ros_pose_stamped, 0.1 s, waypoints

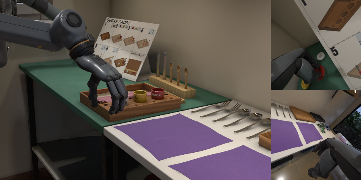R 412 -489 956, 0 -1 -100, 76 -65 1, 55, tips 16 11 124, 27 82 125, 6 83 125, -16 83 121. L 467 713 867, 0 -1 -100, -75 -67 1, 7, tips 17 -31 123, 24 -53 124, 6 -55 124, -13 -42 57. Base. Camera 294 -1378 1264, 20 94 -29, 98 -21 2
right_pose: {position: {x: 0.4123, y: -0.4886, z: 0.9564}, orientation: {x: 0.908, y: 0.418, z: -0.001, w: 0.003}}
right_gripper: {position: 0.0552}
right_thumb: {thumb_x: 0.0164, thumb_y: 0.0108, thumb_z: 0.1236}
right_index: {index_x: 0.0268, index_y: 0.0825, index_z: 0.1246}
right_middle: {middle_x: 0.0056, middle_y: 0.0826, middle_z: 0.1247}
right_ring: {ring_x: -0.0158, ring_y: 0.0826, ring_z: 0.1214}
left_pose: {position: {x: 0.4673, y: 0.7132, z: 0.8666}, orientation: {x: 0.913, y: -0.409, z: 0.000, w: 0.005}}
left_gripper: {position: 0.0065}
left_thumb: {thumb_x: 0.0171, thumb_y: -0.0313, thumb_z: 0.1233}
left_index: {index_x: 0.0241, index_y: -0.0534, index_z: 0.1241}
left_middle: {middle_x: 0.0056, middle_y: -0.0553, middle_z: 0.1244}
left_ring: {ring_x: -0.0135, ring_y: -0.0419, ring_z: 0.0569}
base: {forward: 0.0000, left: 0.0000, turn_left: 0.000}

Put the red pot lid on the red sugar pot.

right_pose: {position: {x: 0.4129, y: -0.4884, z: 0.9561}, orientation: {x: 0.908, y: 0.418, z: 0.000, w: 0.003}}
right_gripper: {position: 0.0550}
right_thumb: {thumb_x: 0.0165, thumb_y: 0.0111, thumb_z: 0.1236}
right_index: {index_x: 0.0264, index_y: 0.0827, index_z: 0.1245}
right_middle: {middle_x: 0.0056, middle_y: 0.0828, middle_z: 0.1248}
right_ring: {ring_x: -0.0153, ring_y: 0.0828, ring_z: 0.1214}
left_pose: {position: {x: 0.4546, y: 0.7051, z: 0.8871}, orientation: {x: 0.911, y: -0.413, z: 0.002, w: -0.001}}
left_gripper: {position: 0.0000}
left_thumb: {thumb_x: 0.0181, thumb_y: -0.0438, thumb_z: 0.1197}
left_index: {index_x: 0.0241, index_y: -0.0479, index_z: 0.1221}
left_middle: {middle_x: 0.0056, middle_y: -0.0484, middle_z: 0.1213}
left_ring: {ring_x: -0.0133, ring_y: -0.0412, ring_z: 0.0571}
